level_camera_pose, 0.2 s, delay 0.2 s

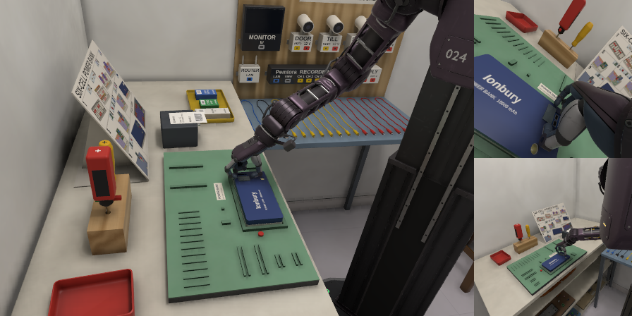R 54 558 749, 1 100 -6, -98 0 -17, 23, tips 13 14 91, 14 63 91, 6 37 55, -8 35 48, -18 34 44. Base. Camera 603, 4 55 83, 100 -7 0
R514639437501600494402500483023t500500500i500500500m500500500r500500500l500500500 B500500500

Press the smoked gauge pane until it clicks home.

R514638437501600494402499483012t500506499i501491500m500500508r500499507l500499506
